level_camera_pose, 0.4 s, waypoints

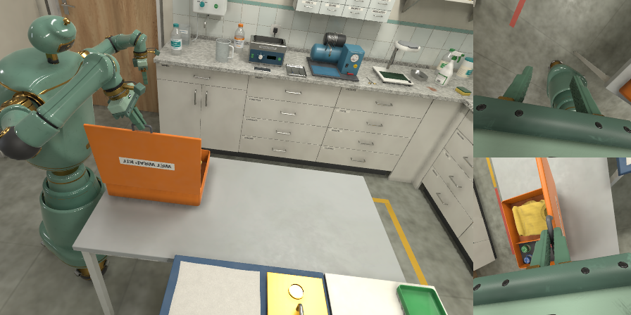R -251 534 813, 40 91 13, -7 17 -98, 8. L -418 700 1507, 8 100 3, 29 0 -96, 61. Base. Camera 941, 7 62 79, 99 -11 0
R437634453540591513493517402008 L396675627508600503529500404061 B500500500

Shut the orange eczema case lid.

R438633464539591512493515401006
